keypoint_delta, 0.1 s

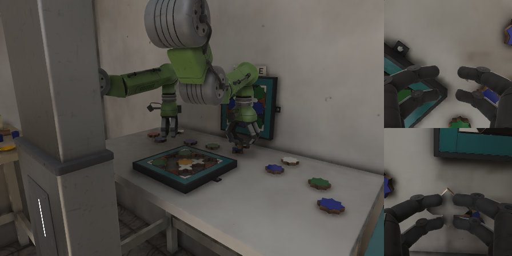R 184 301 901, 1 100 1, -78 0 62, 12, tips 18 -14 130, 18 14 131, -18 14 131, -18 -14 131. L -93 303 1016, 0 100 -1, 6 1 100, 22, tips 18 19 130, 18 -19 130, -18 -19 131, -18 19 131. Base. Camera 362, 0 25 97, 100 1 0

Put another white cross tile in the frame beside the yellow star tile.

R448501486490499505509499491t500509494i500486492m500485491r500516490 L505501554494499499507500508t500500500i500500500m500500500r500500500
